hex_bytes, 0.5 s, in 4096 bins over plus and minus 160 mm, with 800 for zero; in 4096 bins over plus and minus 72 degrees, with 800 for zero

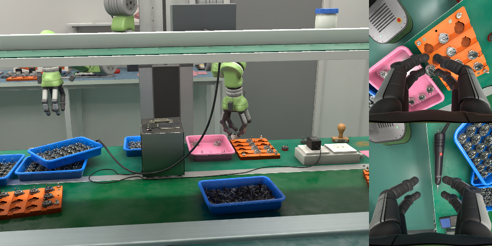R -500 369 1502, 2 100 0, 1 0 -100, 47, tips 18 -31 146, 18 31 146, -18 31 146, -18 -31 146. L 192 456 1480, 8 99 15, 86 0 -50, 7, tips 18 13 144, 18 -10 144, -18 -18 147, -18 18 146. Base. Camera 525, 0 27 96, 100 1 0

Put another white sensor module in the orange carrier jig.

8057FF7FE800800800A0D800800800800800800800800800800800800A0AB3E8608F48002C8F26800800800800800800800800800800800800800800800
